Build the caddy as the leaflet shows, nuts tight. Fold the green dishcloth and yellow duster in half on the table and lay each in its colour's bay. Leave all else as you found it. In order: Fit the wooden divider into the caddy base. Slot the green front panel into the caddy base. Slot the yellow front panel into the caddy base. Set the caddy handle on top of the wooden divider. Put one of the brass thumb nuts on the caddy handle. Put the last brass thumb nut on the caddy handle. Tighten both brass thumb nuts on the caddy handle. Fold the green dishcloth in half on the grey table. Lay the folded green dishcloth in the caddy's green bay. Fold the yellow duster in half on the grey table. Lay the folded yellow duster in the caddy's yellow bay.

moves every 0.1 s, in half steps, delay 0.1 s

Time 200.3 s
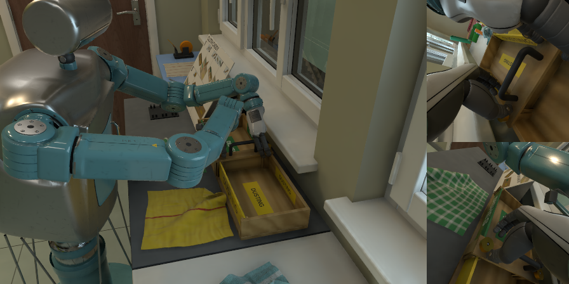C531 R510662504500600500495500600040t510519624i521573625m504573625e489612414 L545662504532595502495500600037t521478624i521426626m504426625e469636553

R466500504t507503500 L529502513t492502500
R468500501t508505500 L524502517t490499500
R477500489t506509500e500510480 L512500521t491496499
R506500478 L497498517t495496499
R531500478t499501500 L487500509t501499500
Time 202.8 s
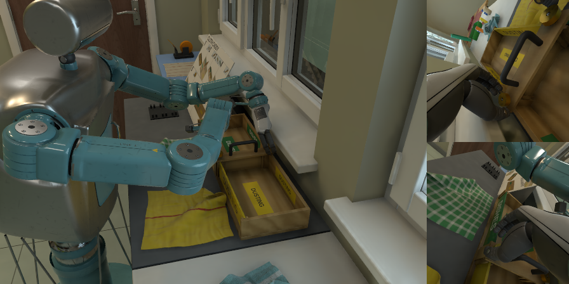C531 R503662502500600500495500600036t518523624i521573625m504573625e490613409 L549662508532595502495500600039t510480624i521426626m504426625e471633552

R553500502 L461500476t505500500
R546500526 L476500460
R518500529 L499502468
R490500517e500490514 L516502488
R478500501t500499500 L519500506
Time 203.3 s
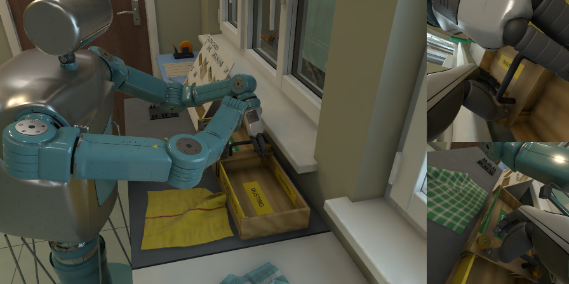C531 R512662505500600500495500600037t515521624i521573625m504573625e489613415 L543662503533595502495500600038t515479624i521426626m504426625e468637554

R479500491 L515498514
R477502492 L516500518t496501500
R475500496t506502500 L519500516t494502500
R474500504t507503501 L523500511t492502500
R477500509 L523500505t490501500
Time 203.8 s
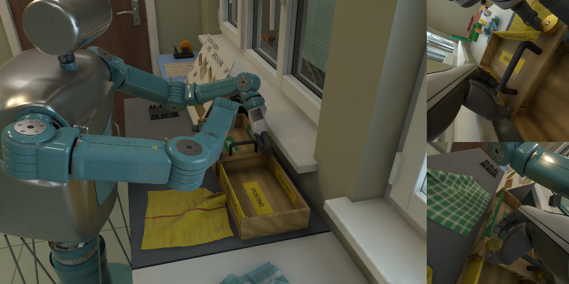C531 R507662503500600500495500600043t512516624i521573625m504573625e490612411 L547662506532595502494500600040t520481624i521426626m504426625e470635553

R477500502t505507500 L517500510
R483500487t503508499 L503500518t493496499
R510500476t500505499 L480500514t498496499
R539500479t498500500 L460500499t503498500
R553500502t497498500 L461500476t504499500
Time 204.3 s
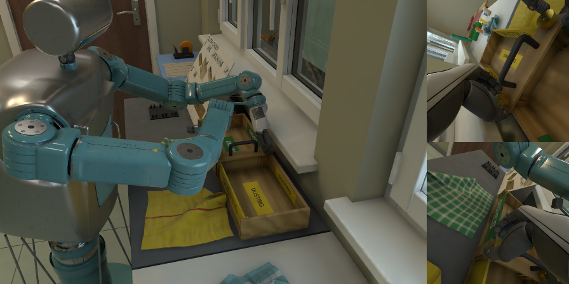C531 R506662501500600500495500600036t518523624i521573625m504573625e490612408 L547662508533595502495500600038t511480624i521426626m504426625e470634553

R546500526 L475500461
R518500529 L501500470t502500500
R491500519 L517502490
R480500502 L519500506
R477500492 L515500514
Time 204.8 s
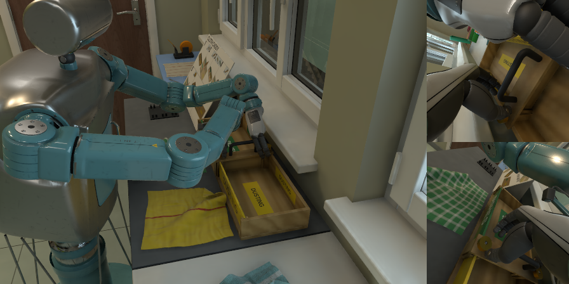C531 R511662505500600500495500600039t513519624i521573625m504573625e489612415 L544662503532595502495500600038t518480624i521426626m504426625e469636553

R476500490 L516502516t495501500
R475500496t506502500 L518502514
R475500506t507504500e502494496 L521500509t492501501
R477502509t507506500 L523500505t491499500
R477500499t505508500 L518500512t491497500
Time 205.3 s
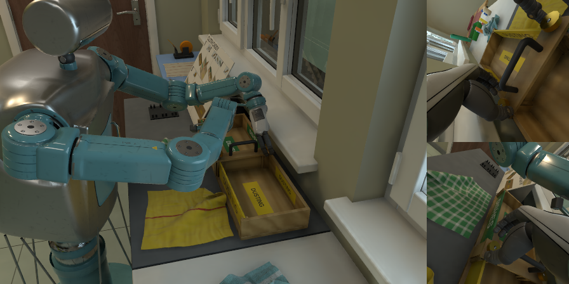C531 R506662504500600500495500600043t515515624i521573625m504573625e490612411 L548662506532595502494499600043t518484625i521426626m504426625e470634552

R482500486t503509499 L504500519t494494499
R511500477t500504500 L479500515t498495499
R539500479t498499500 L458500500t503499500
R551500503t497497500 L461500476t504500500
R546500526 L476500460t504501500
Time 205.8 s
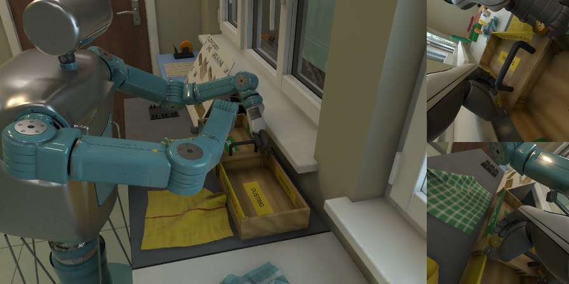C531 R509662500500600500495500600036t517522624i521573625m504573625e490612408 L544662508533594502495500600038t512479624i521426626m504426625e468635555

R518500529 L499500468
R490500517 L516502488
R480500502 L519500506
R480500492 L515500514
R477500492 L514500517t496501500
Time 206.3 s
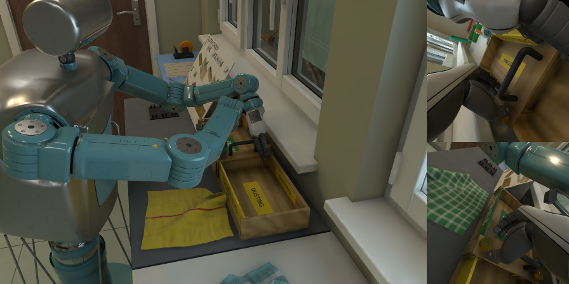C531 R510662504500600500495500600040t511519624i521573625m504573625e489612414 L545662503532595502495500600037t520478624i521426626m504426625e469636553

R475500496t506502500 L518500514t494502501
R474500504t507504500 L521500509t492502501
R476500507t507506500e502492499 L523500505t491500500
R477500499t505508500 L518500512t491497499
R483500487t502509500 L504498519t493495499
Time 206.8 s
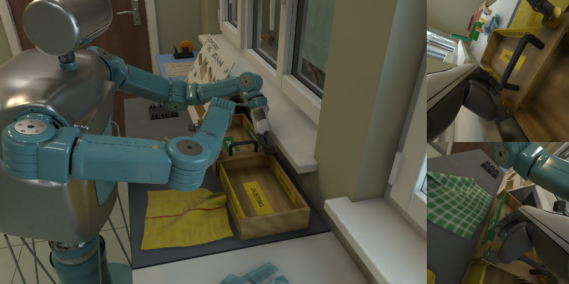C531 R504662504500600500495500600039t518519624i521573625m504573625e490612410 L549662507532595502495500600042t513483625i521426626m504426625e471633552

R510500476t499504500 L480500514t497495499
R539500479t498499500 L460500499t503498500
R553500502t497497500 L461500476t505500500
R544500527 L475500461
R518500529 L499502468
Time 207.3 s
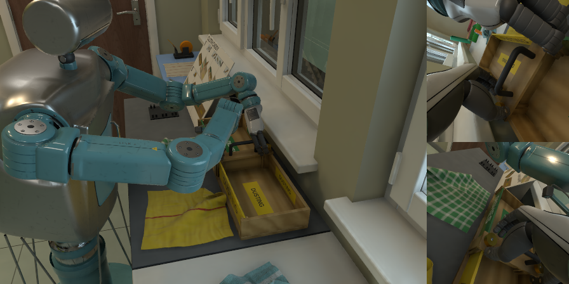C531 R512662503500600500495500600038t516521624i521573625m504573625e490612413 L543662504533594502495500600038t514479624i521426626m504426625e467637554

R490500517 L516502488
R480500502 L519500506
R480500492 L515498514
R477500492t504501500 L516500518t496500500
R475500496t506502500 L519500516t494501500
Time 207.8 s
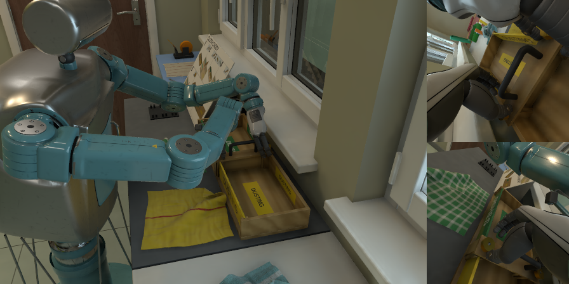C531 R510662504500600500495500600040t511518624i521573625m504573625e489612413 L545662504532595502495500600037t520478624i521426626m504426625e469636553

R474500504t507504500 L521500509t492502500
R476500507t507506500 L523500505t491500500
R477500499t506508499 L518500512t491497500
R483500487t503508499e506494481 L507500520t493495499
R508500480t500503499 L494500516
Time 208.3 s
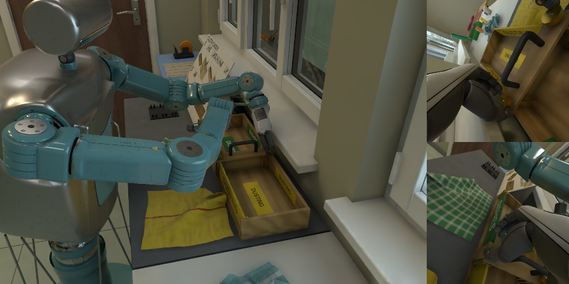C531 R504662503500600500495500600038t518521624i521573625m504573625e490612410 L550662507532595502495500600040t512481625i521426626m504426625e471633552

R531500478t497499500 L487500509t503499500
R528500485
L496500501t504500500
Lt502500500
Rt499499500
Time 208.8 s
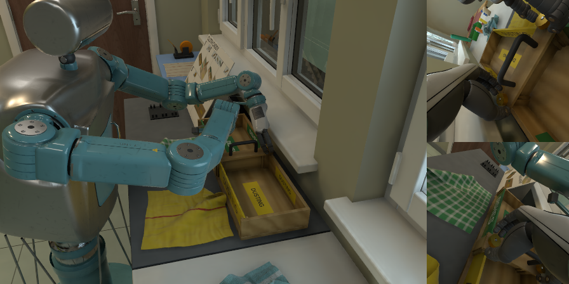C531 R508662500500600500495500600037t516521624i521573625m504573625e491612407 L548662509533595502495500600038t514479624i521426626m504426625e470634554

hold
R503500500 L492500499
R504500499 L478500496
R515500507498500501500 L471500484
R533500526 L474500464
R529500533 L489500461
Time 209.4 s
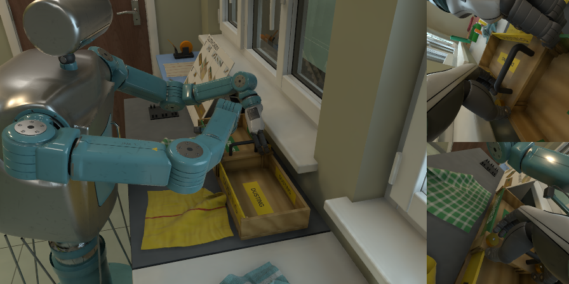C531 R510662501500600500495500600038t515521624i521573625m504573625e490612409 L543662507533594502495500600038t515479624i521426626m504426625e467636555

R503500525 L509500479
R483500507 L519500499
R478500494 L517500510
R479500491 L516502516
R475500493t505501501 L519502516t494501500
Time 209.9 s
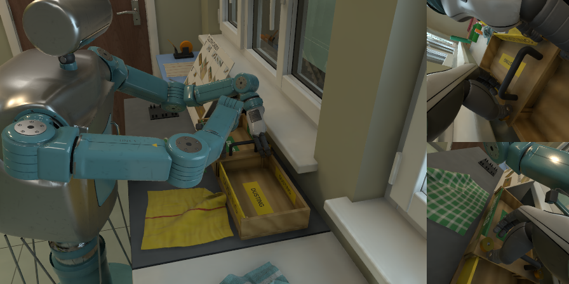C531 R510662504500600500495500600040t511519624i521573625m504573625e490612414 L545662504532595502495500600037t520479624i521426626m504426625e469636553

R474500501t507502501 L521502512t493501500
R476502507t508504500 L523502505t491500500
R478502504t507507500 L520500508
R477500492t504509499 L512500516t493495499
R496500481t501507499e504494478 L490498517t496495499
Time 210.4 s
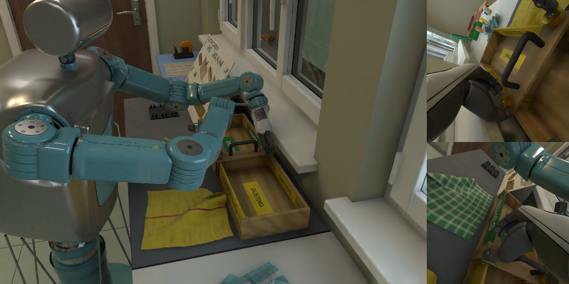C531 R504662504500600500495500600039t518519625i521573625m504573625e490612411 L550662507532595502495500600041t513482625i521426626m504426625e471634552

R527500476t498501500 L466500507t501498500
R547498491t497498500 L457500489t504500500
R552500517 L468500466
R534500530t498498500 L489500464
R502500523 L509502479
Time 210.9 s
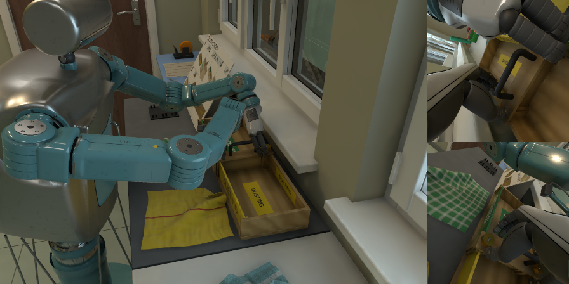C531 R512662503499600500495500600038t516521624i521573625m504573625e490612412 L543662504533594502495500600038t514480624i521426626m504426625e467636555

R483500507 L519500499
R479500495 L517500510
R479500491 L516500516
R475502493t505502500 L516500516t495500501
R473500500t506503500 L521500512t493500501
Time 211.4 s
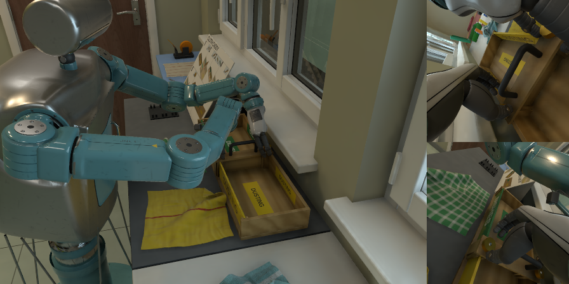C531 R509662503500600500495500600041t511518624i521573625m504573625e490612413 L546662505532595502494500600038t520479624i521426626m504426625e469635553

R474500509t507504500 L523502505t492500500
R477500506t506506500 L520502508t492497499
R478500494t504508500e504494485 L512500516t493495499
R496500481 L493498517t496494499
R527500473t498501500 L467498509t501498500
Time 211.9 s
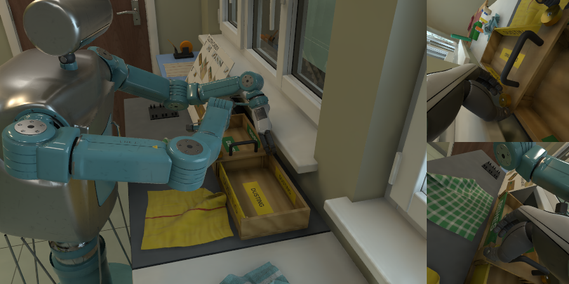C531 R503662503500600500495500600037t518522624i521573625m504573625e490611410 L550662508532595502495500600039t511480624i521426626m504426625e471634552

R548500488t497498500 L457500489t503500500
R552500517 L467502464t504501500
R532500531 L488502462
R503500525 L509500479
R484500509 L519500499
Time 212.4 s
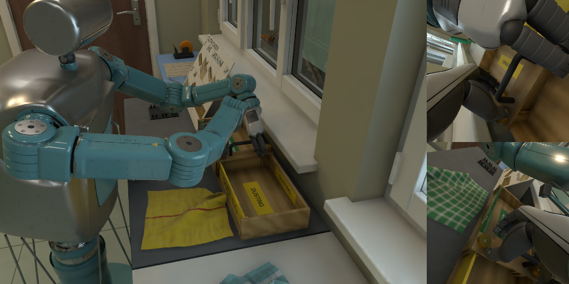C531 R513662504499600500495500600038t516521624i521573625m504573625e490611414 L543662503533595502495500600038t515480624i521426626m504426625e467637554

R478500496 L517500510
R477500492 L516502516
R475500493t505501500 L517502517t494500500
R474500499t506503500 L519500513t493500500
R476500507t507505500 L523500505t492500500
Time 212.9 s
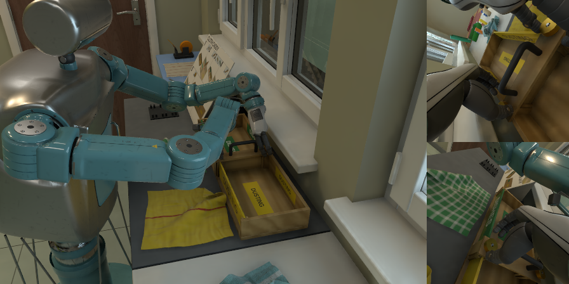C531 R507662503500600500495500600043t512516625i521573625m504573625e490612411 L547662506532595502494499600040t520481624i521426626m504426625e470635552

R476502505t506507499 L522500506t491498500
R475500493t504508499e504494485 L512500516
R496500481t502507499 L492500516t495494500
R527500476t499501500 L467500509t501498500
R548500488t497498500 L457500489t504500500
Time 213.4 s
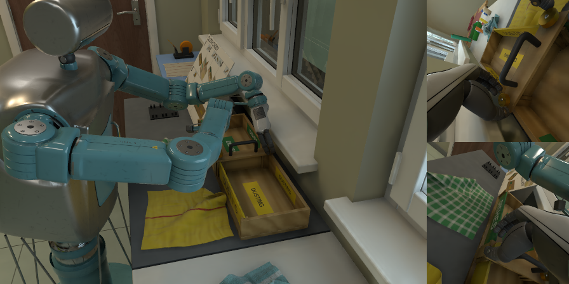C531 R506662501500600500495500600036t518523624i521573625m504573625e491611408 L547662508533595502495500600037t511479625i521426626m504426625e469635554

R553500516 L467500467
R532500531 L489500464
R501500526 L509502479
R484500509 L519500496
R479500495 L517500510
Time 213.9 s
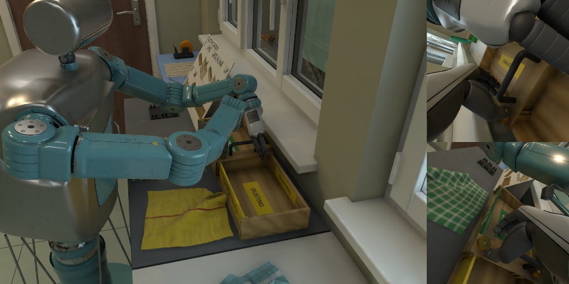C531 R512662505499600499495500600039t514520624i521573625m504573625e489611415 L544662503532595502495500600039t516480625i521426626m504426625e468637553

R477500489 L516500516
R475500493t505501501 L517502517t494500500
R474500501t506502501 L521500512
R474500509t507504500 L523500505t492500500
R478502504t506507500e503492493 L520500508t491498499
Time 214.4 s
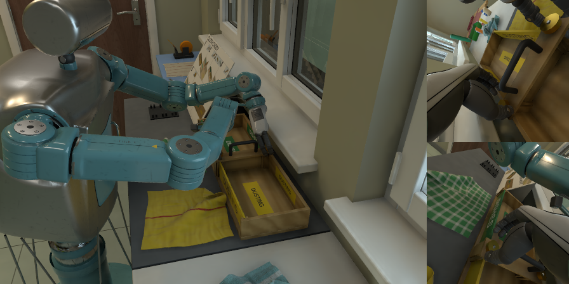C531 R506662503500600499495500600044t513515625i521573625m504573625e490612411 L548662506532595502494499600041t519483625i521426626m504426625e470635552

R477500492t504509499 L512500516t492495499
R496498481 L493500517
R527500476t499501500 L467500509t501498500
R549500489t497498500 L457500489t504500500
R553502516 L467500464
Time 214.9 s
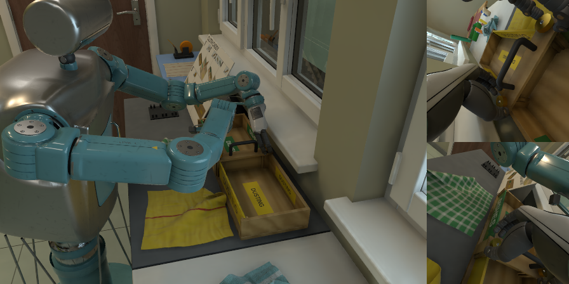C531 R507662500500600500495500600036t518522624i521573625m504573625e491611408 L545662508533595502495500600038t512479624i521426626m504426625e469635554

R532500531 L488500462
R500500524 L509500479
R481500508 L519500499
R479500495 L517500510
R479500491 L516502516
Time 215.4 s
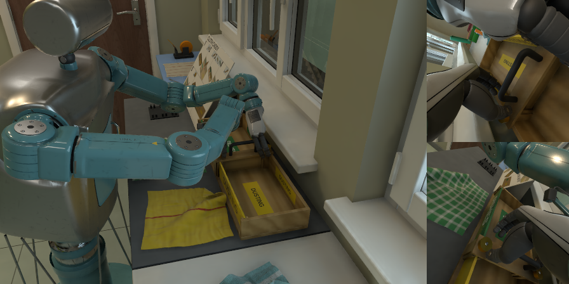C531 R511662504500600500495500600039t511520624i521573625m504573625e490611414 L544662503532595502495500600038t519479624i521426626m504426625e469636553

R475500493t505501500 L517502517t495501500
R474500499t506503500 L521502512t493500500
R476500507t507504500 L523502505t492500500
R476500505t506506500 L520502508t492498500
R477500495t504507500 L512500516t493495500
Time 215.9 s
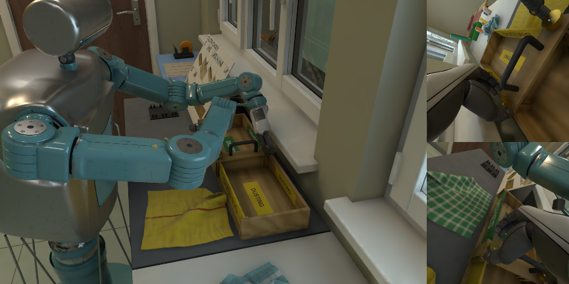C531 R505662504500600499495501600043t516516624i521573625m504573625e490611411 L549662506532595502494499600043t516484625i521426626m504426625e471634552

R494500482t502506500 L501498519t496494500
R523500476t498501500e503494483 L490498514t501498500
R533500481t497498500 L487500507t503500500
R521500492 Lt504501500
hold
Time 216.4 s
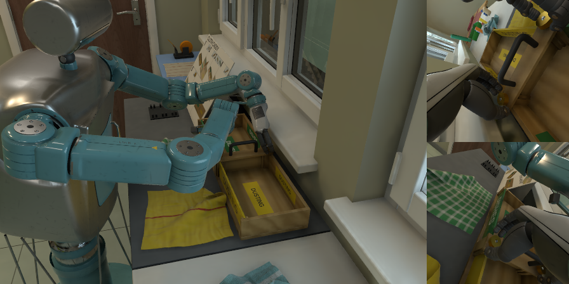C531 R508662500499600500495500600037t516521624i521573625m504573625e491611408 L548662509533595502495500600038t514479625i521426626m504426625e470634554

hold
hold
R502500499 L485500496
R507500500 L470500489
R523500515 L469500473
R535500532 L481500460
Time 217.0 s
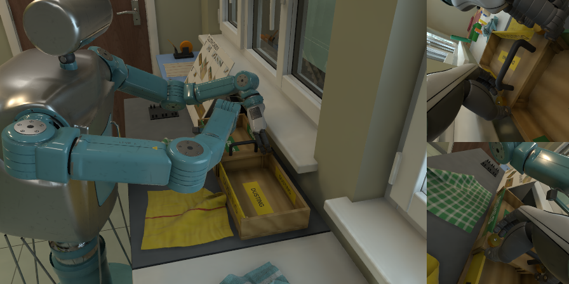C531 R508662500499600500495500600038t515520624i521573625m504573625e491611408 L545662508533595502495500600038t515480625i521426626m504426625e468635555

R517500530 L501502470
R490500517 L517502490
R480500502500500497500 L519500506
R479500491 L515500514
R476500490 L516502516t495500500
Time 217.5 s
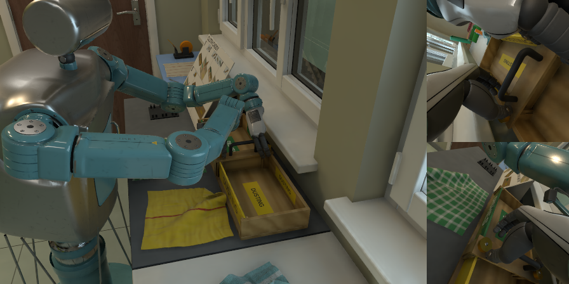C531 R511662505500600500495500600040t511519624i521573625m504573625e490611414 L545662503532595502495500600038t519479625i521426626m504426625e469636552

R475500496t506503500 L518502514t493501500
R476500505t507504500 L521500509t492500499
R479500508t507506500 L523500505t491499499
R477500499t505507499 L517500510t492497499
R483500487t502508499 L503500518t494495499
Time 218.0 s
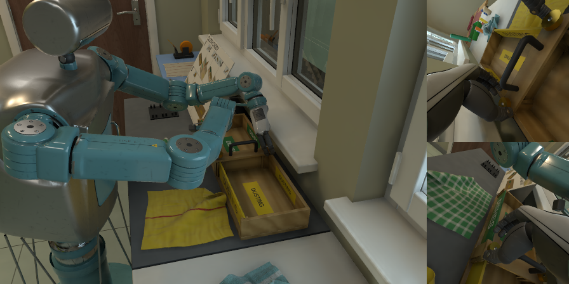C531 R505662504500600500495500600042t516516625i521573625m504573625e490611411 L549662506532595502494500600043t516484625i521426626m504426625e471634552

R513500476t499503499e505494479 L479498515t498495499
R539500479t497499500 L458500500t503498500
R553500502 L461500476t504500501
R544500527 L476500460t504501501
R517500530 L501500470
